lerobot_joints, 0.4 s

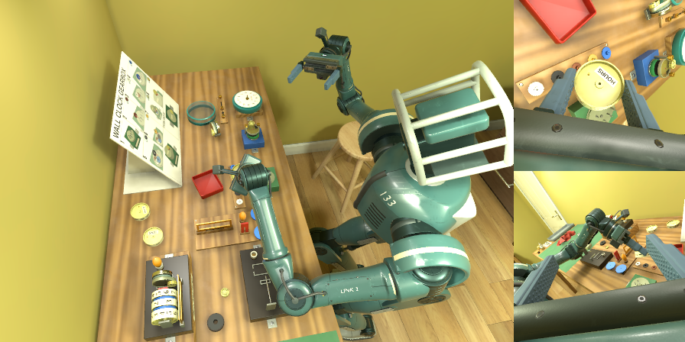R joints 17 63 44 124 -51 72 2, 316 -285 316, 50 86 -6, 83 -50 -23, 110. L joints 75 11 -54 89 -108 80 52, 511 -95 102, 24 -62 -75, -35 -77 53, 57. Torso joints 251. Base. Camera 449 526 912, 1 -62 -79, -100 -4 2
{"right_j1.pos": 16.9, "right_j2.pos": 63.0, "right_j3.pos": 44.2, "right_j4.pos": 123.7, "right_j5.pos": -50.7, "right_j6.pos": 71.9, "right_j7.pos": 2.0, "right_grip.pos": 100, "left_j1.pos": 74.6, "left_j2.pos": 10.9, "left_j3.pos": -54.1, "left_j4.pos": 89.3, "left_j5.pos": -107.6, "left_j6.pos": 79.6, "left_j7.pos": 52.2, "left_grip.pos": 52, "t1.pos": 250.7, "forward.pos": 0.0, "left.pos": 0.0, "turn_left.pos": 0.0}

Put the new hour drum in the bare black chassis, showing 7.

{"right_j1.pos": 17.0, "right_j2.pos": 63.4, "right_j3.pos": 43.7, "right_j4.pos": 124.1, "right_j5.pos": -50.8, "right_j6.pos": 71.3, "right_j7.pos": 2.2, "right_grip.pos": 100, "left_j1.pos": 73.8, "left_j2.pos": 11.5, "left_j3.pos": -53.6, "left_j4.pos": 89.1, "left_j5.pos": -107.2, "left_j6.pos": 79.5, "left_j7.pos": 51.8, "left_grip.pos": 47, "t1.pos": 255.5, "forward.pos": 0.0, "left.pos": 0.4, "turn_left.pos": 0.1}
